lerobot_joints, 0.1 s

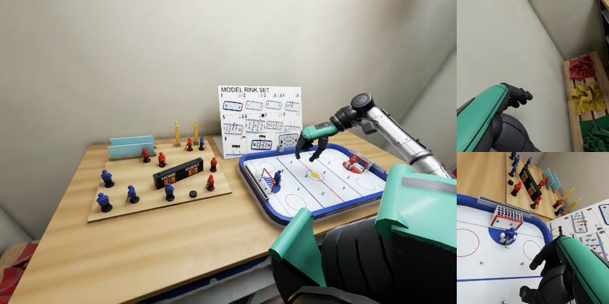R joints 122 121 -95 86 110 -91 -66, 252 -629 111, -1 0 -100, 83 56 -1, 16, tips 15 25 125, 15 69 125, 7 43 74, -10 41 66, -22 39 60. L joints -35 61 86 127 89 -97 7, 314 463 233, 0 0 -100, -100 0 0, 96, tips 15 12 123, 21 -106 124, 4 -106 125, -13 -107 122, -28 -104 102. Torso joints 230. Base. Head -46 29. Camera 126 -65 439, 54 -63 -56, -71 -70 10
{"right_j1.pos": 122.4, "right_j2.pos": 121.3, "right_j3.pos": -95.4, "right_j4.pos": 85.8, "right_j5.pos": 110.4, "right_j6.pos": -90.8, "right_j7.pos": -65.9, "right_grip.pos": 17, "right_thumb_x.pos": 15.2, "right_thumb_y.pos": 24.6, "right_thumb_z.pos": 124.6, "right_index_x.pos": 14.8, "right_index_y.pos": 69.0, "right_index_z.pos": 125.2, "right_middle_x.pos": 6.7, "right_middle_y.pos": 42.9, "right_middle_z.pos": 74.3, "right_ring_x.pos": -9.6, "right_ring_y.pos": 40.5, "right_ring_z.pos": 65.7, "right_little_x.pos": -21.6, "right_little_y.pos": 39.0, "right_little_z.pos": 59.8, "left_j1.pos": -35.0, "left_j2.pos": 60.8, "left_j3.pos": 86.4, "left_j4.pos": 126.5, "left_j5.pos": 89.2, "left_j6.pos": -97.0, "left_j7.pos": 7.4, "left_grip.pos": 100, "left_thumb_x.pos": 15.0, "left_thumb_y.pos": 12.0, "left_thumb_z.pos": 123.1, "left_index_x.pos": 21.1, "left_index_y.pos": -105.7, "left_index_z.pos": 124.2, "left_middle_x.pos": 4.0, "left_middle_y.pos": -106.2, "left_middle_z.pos": 125.3, "left_ring_x.pos": -12.5, "left_ring_y.pos": -106.9, "left_ring_z.pos": 121.5, "left_little_x.pos": -28.2, "left_little_y.pos": -104.4, "left_little_z.pos": 102.2, "t1.pos": 229.8, "forward.pos": 0.0, "left.pos": 0.0, "turn_left.pos": 0.0, "pan.pos": -45.8, "tilt.pos": 28.7}

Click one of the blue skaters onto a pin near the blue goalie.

{"right_j1.pos": 122.2, "right_j2.pos": 117.8, "right_j3.pos": -98.7, "right_j4.pos": 91.2, "right_j5.pos": 114.9, "right_j6.pos": -92.1, "right_j7.pos": -69.8, "right_grip.pos": 17, "right_thumb_x.pos": 15.3, "right_thumb_y.pos": 24.7, "right_thumb_z.pos": 124.6, "right_index_x.pos": 14.7, "right_index_y.pos": 68.8, "right_index_z.pos": 125.2, "right_middle_x.pos": 6.6, "right_middle_y.pos": 42.9, "right_middle_z.pos": 73.8, "right_ring_x.pos": -9.6, "right_ring_y.pos": 40.5, "right_ring_z.pos": 65.8, "right_little_x.pos": -21.4, "right_little_y.pos": 39.0, "right_little_z.pos": 60.0, "left_j1.pos": -35.0, "left_j2.pos": 60.8, "left_j3.pos": 86.4, "left_j4.pos": 126.5, "left_j5.pos": 89.2, "left_j6.pos": -96.9, "left_j7.pos": 7.4, "left_grip.pos": 100, "left_thumb_x.pos": 15.0, "left_thumb_y.pos": 12.0, "left_thumb_z.pos": 123.1, "left_index_x.pos": 21.1, "left_index_y.pos": -105.7, "left_index_z.pos": 124.2, "left_middle_x.pos": 4.0, "left_middle_y.pos": -106.2, "left_middle_z.pos": 125.3, "left_ring_x.pos": -12.5, "left_ring_y.pos": -106.9, "left_ring_z.pos": 121.5, "left_little_x.pos": -28.2, "left_little_y.pos": -104.4, "left_little_z.pos": 102.2, "t1.pos": 229.8, "forward.pos": 0.0, "left.pos": 0.1, "turn_left.pos": 0.0, "pan.pos": -45.6, "tilt.pos": 28.6}
